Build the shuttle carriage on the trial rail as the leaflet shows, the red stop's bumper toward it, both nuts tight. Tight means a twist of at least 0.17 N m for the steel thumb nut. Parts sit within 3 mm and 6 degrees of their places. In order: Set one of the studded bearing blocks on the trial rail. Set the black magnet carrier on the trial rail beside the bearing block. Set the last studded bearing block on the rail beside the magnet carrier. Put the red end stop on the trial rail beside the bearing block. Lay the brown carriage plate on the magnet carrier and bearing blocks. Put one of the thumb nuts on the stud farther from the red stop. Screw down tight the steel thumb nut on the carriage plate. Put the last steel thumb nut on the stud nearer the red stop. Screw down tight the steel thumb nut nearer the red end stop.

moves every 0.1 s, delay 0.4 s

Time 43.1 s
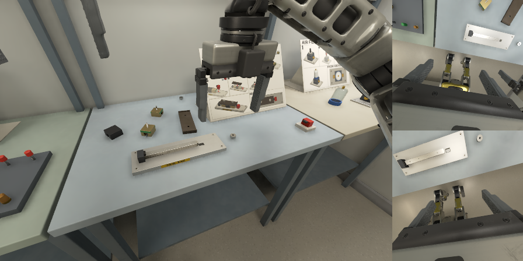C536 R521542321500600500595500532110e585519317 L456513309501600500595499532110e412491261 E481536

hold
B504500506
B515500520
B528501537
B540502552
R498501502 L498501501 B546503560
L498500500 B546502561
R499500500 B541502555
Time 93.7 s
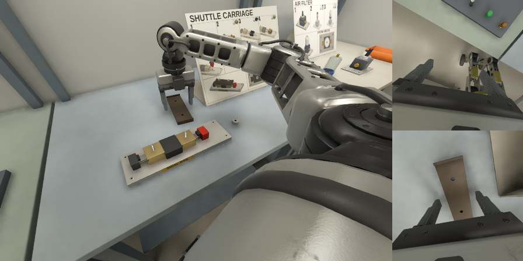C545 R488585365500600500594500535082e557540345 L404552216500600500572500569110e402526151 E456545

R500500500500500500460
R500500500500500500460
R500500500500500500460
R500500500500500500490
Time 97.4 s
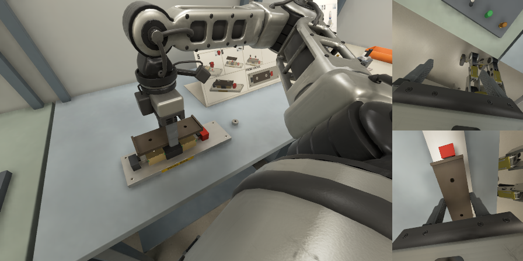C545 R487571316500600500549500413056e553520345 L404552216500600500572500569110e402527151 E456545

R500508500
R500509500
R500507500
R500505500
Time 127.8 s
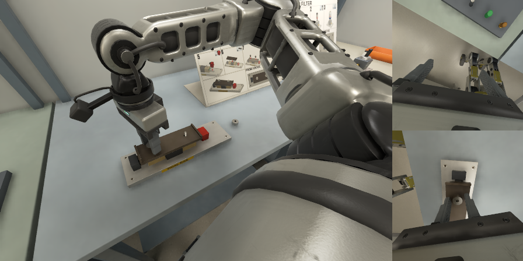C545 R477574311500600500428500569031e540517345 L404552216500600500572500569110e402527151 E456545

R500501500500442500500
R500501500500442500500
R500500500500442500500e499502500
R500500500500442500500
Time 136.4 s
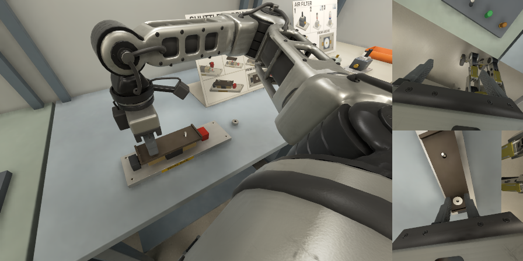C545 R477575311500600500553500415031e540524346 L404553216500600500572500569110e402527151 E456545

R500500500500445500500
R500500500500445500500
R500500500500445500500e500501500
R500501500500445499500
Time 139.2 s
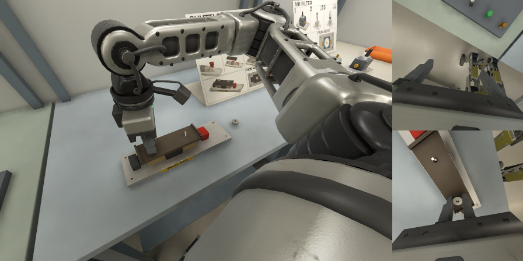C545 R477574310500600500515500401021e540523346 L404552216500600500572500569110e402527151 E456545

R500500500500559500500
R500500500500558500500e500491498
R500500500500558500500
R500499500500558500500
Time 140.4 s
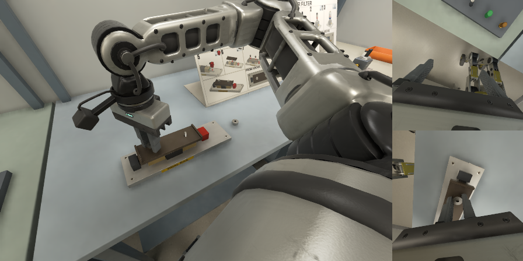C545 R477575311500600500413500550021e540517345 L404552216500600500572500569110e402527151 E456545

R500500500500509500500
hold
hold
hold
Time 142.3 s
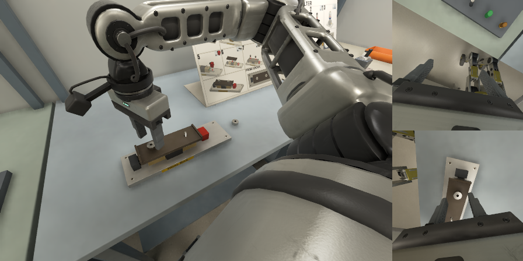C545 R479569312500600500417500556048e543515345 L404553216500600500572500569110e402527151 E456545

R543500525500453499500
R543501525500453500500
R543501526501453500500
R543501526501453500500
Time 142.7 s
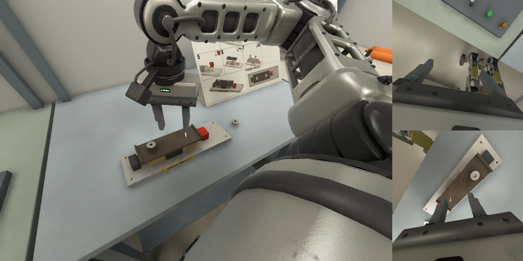C545 R493567320499600500400499503048e561520343 L404552216500600500572500569110e402527151 E456545

R543500525500454499500
R542501525500454499500
R537504522501456500500
R530508518501461500500
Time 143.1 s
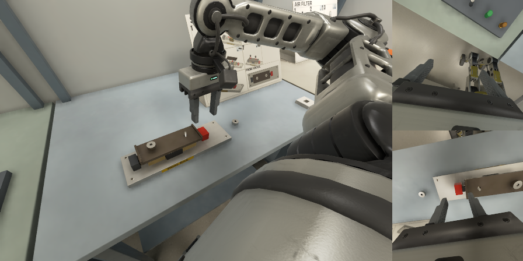C545 R512567331499600500422499438048e582527334 L404552216500600500572500569110e402527151 E456545

R520512512500476499500
R511515508500491499500
R505510504
R502504501
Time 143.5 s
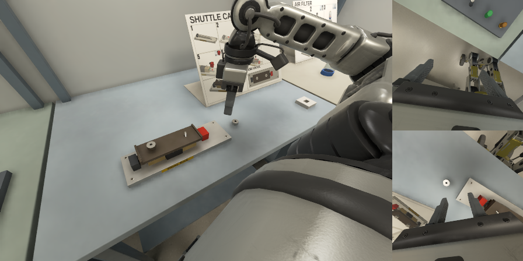C545 R528567340500600500470499405048e597533322 L404552216500600500572500569110e402527151 E456545

hold
hold
hold
hold
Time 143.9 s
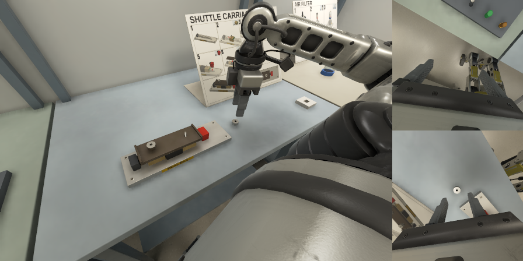C545 R536573345500600500499500400048e600534318 L404552216500600500572500569110e402527151 E456545

hold
R500509500e501504498
R501519501e502504496
R502525501e503504495
R501525500
R500522500
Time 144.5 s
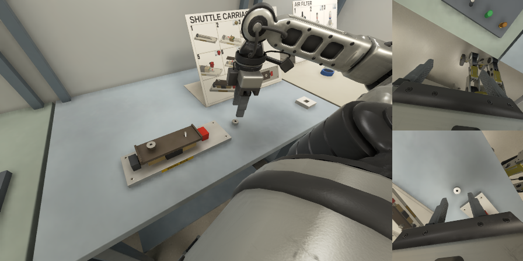C545 R536573345500600500498500400048e600534318 L404552216500600500572500569110e402527151 E456545

R500517500
R501510500
hold
hold
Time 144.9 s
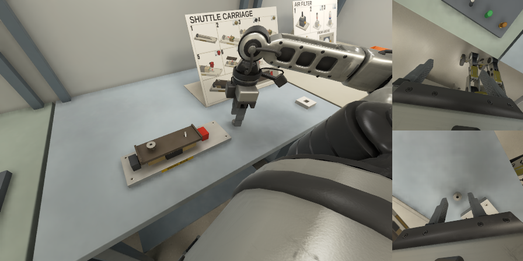C545 R536584345500600500499500400048e602536316 L404552216500600500572500569110e402527151 E456545

R500500500500500500460
R500500500500500500460
R500500500500500500472
hold
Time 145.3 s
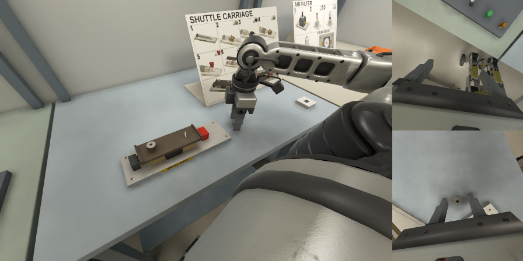C545 R536587345500600500498500400048e602535316 L404552216500600500572500569110e402527151 E456545

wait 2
R500491500
R499480500500498500500
R497468499500487500500
R494462496500474500500
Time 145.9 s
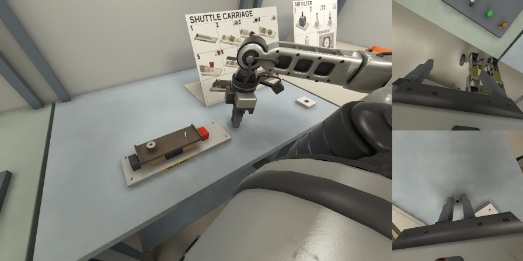C545 R536587345500600500498500400021e602535316 L404552216500600500572500569110e402527151 E456545

R485464491500464500500
R476472486500458500500
R466483480500456499500
R458491474500456499500
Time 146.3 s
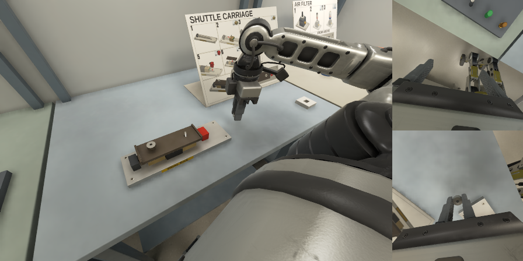C545 R535577345500600500512500401021e601535317 L404552216500600500572500569110e402527151 E456545

R453496471499457500500
R452498471499457501500e458483528
R456499473499460501500e456483524
R461499476500465500500e458486520
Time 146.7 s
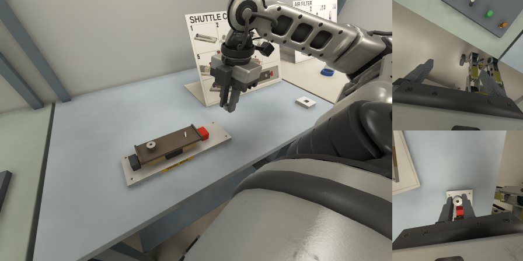C545 R524567338501600501568500426021e594532325 L404552216500600500572500569110e402527151 E456545

R470500482500475500500e466491514
R480500489500484501500e478493507
R490500495499491501500
R497500498
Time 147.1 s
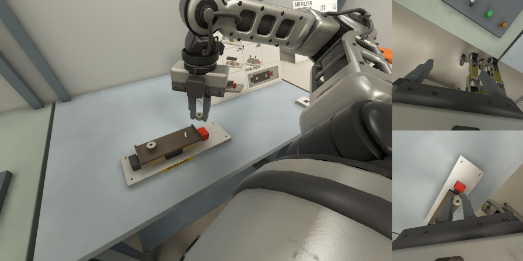C545 R504566326500600500598500480021e576525338 L404553216500600500572500569110e402527151 E456545

hold
hold
hold
hold
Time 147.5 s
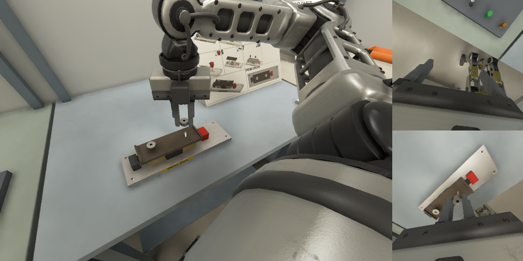C545 R496566322500600500600500502021e565522342 L404552216500600500572500569110e402527151 E456545

hold
R500506500
R501512500
R501514500
R501512500
R500509500
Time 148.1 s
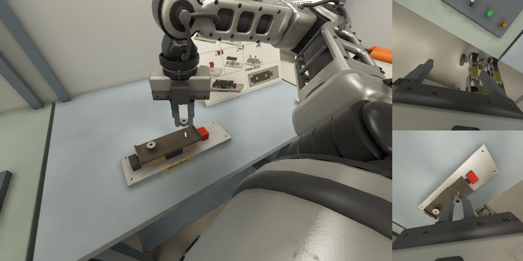C545 R496566322500600500600500501021e565522342 L404552216500600500572500569110e402527151 E456545

R500507500
R500506500
R500505500
R500503500
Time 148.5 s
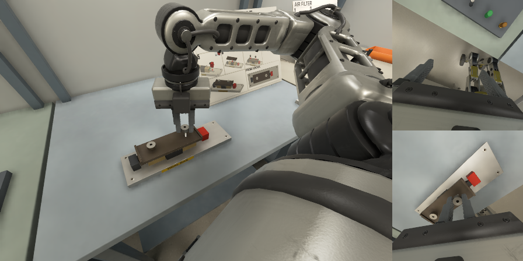C545 R497571321500600500600500501021e566524342 L404552216500600500572500569110e402527151 E456545

hold
hold
R500500500500524500500
R500500500500549500500
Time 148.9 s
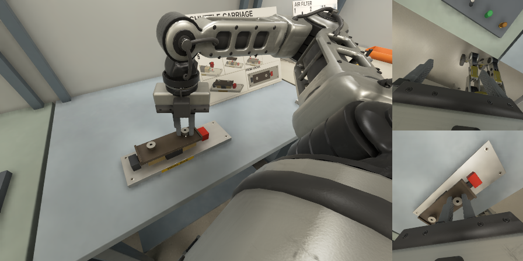C545 R497574321500600500600500501021e566525342 L404552216500600500572500569110e402527151 E456545

R500500500500558500500e501498500
R500500500500559500500
R500500500500559500500
R499500500500559500500e499495499
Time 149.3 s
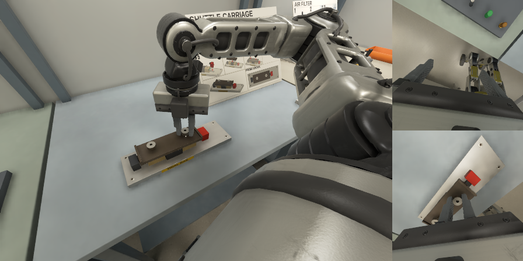C545 R497574322500600500597500477021e566525342 L404552216500600500572500569110e402527151 E456545

R499500500500559500500
R499500500500559500500
R499500500500559500500
R499500500500559500500
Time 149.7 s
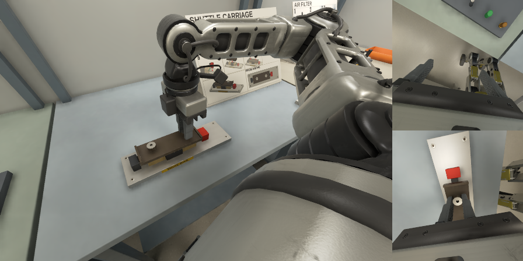C545 R497574321500600500545500411021e566525342 L404553216500600500572500569110e402527151 E456545

R499500500500559500500e501497500
R499500500500559501500
R499500500501560500500
R499500500500560500500e499495499
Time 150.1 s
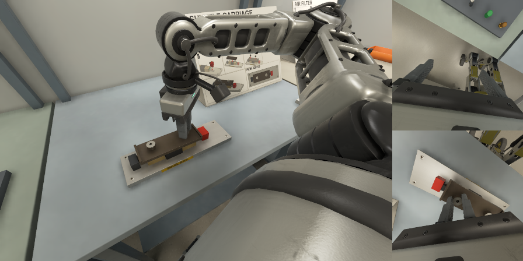C545 R497574321500600500460500408021e566523342 L404552216500600500572500569110e402527151 E456545

R500500501500559500500
R500500501500559500500
R500500501500559500500
R500500500500557500500
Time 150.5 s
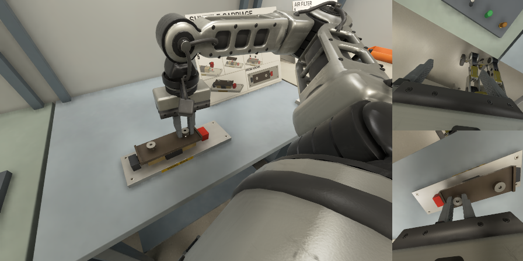C545 R497574321500600500404500473021e566522342 L404552216500600500572500569110e402527151 E456545

R500500500500544500500
R500500500500528500500
R500500500500513500500e500495499
R500500500500504500500
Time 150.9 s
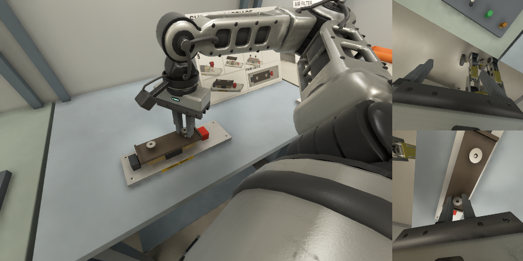C545 R497574322500600500418500557021e566521341 L404552216500600500572500569110e402527151 E456545

hold
hold
R500500500500500500515
R500500500500500500510
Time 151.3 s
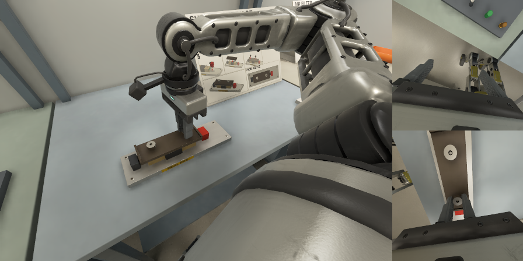C545 R497574322500600500443500582021e566520341 L404552216500600500572500569110e402527151 E456545

hold
hold
R500500500500487500500
R500500500500464500500
R500500500500448500500
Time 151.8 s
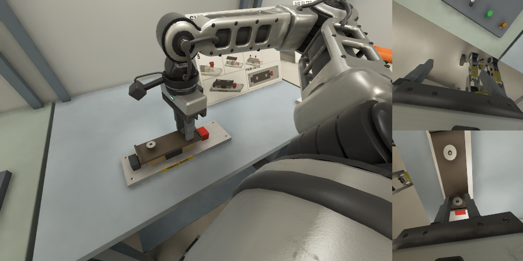C545 R497574322500600500443500582030e566520341 L404552216500600500572500569110e402527151 E456545

R500501500500443500500
R500500500500442500500
R500500500500442500500e500500500
R500500500500442500500
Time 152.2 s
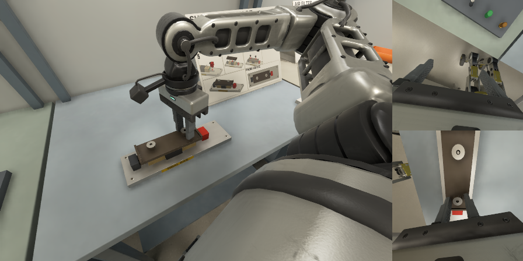C545 R497574322500600500425500566031e566520341 L404552216500600500572500569110e402527151 E456545

R500500500500442500500
R500500500500442500500
R500500500500442500500e500499500
R500500500500442500500
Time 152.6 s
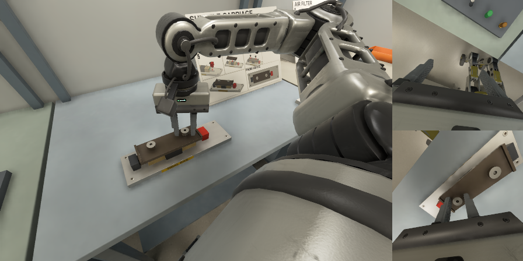C545 R497574322500600500401500487031e566522342 L404552216500600500572500569110e402527151 E456545

R500500500500442500500
R501500500500442500500
R501500500500442500500
R500500500500442500500e501500500
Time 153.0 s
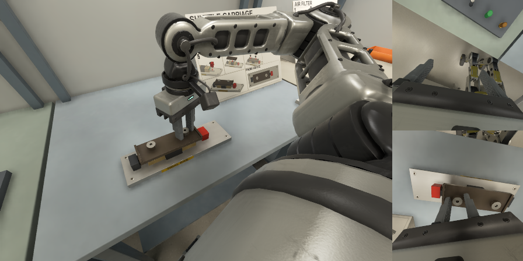C545 R497574322500600500446500416031e566523342 L404552216500600500572500569110e402527151 E456545

R500500500500442500500
R500500500500442500500
R500500500500443500500
R500500500500443500500
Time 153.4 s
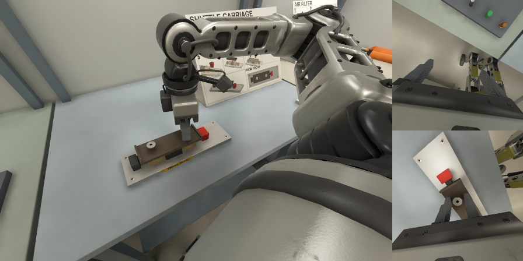C545 R497574321500600500519500402031e566524342 L404553216500600500572500569110e402527151 E456545

R500500500500442499500e500501501
R500500500500442499500
R500500500500442500500
R500501500500442500500e502501500
